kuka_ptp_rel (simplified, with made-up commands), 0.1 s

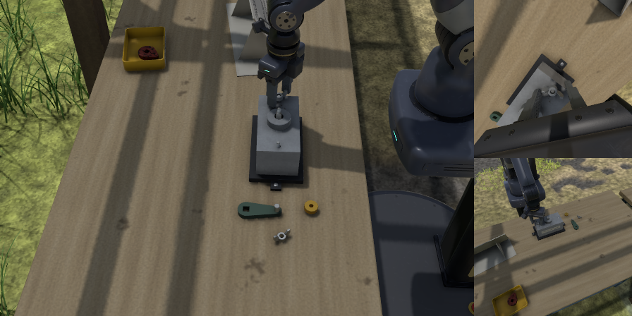R joints -3 32 105 0 43 -143, 438 18 108, 1 0 -100, -57 -82 0, 47. Torso joints 564. Base. Camera 471 964 958, 5 -66 -75, -100 -6 -1

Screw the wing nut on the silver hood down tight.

PTP_REL {A1 -0.12, A2 0.05, A3 0.01, A4 -0.26, A5 -0.02, A6 -7.17}
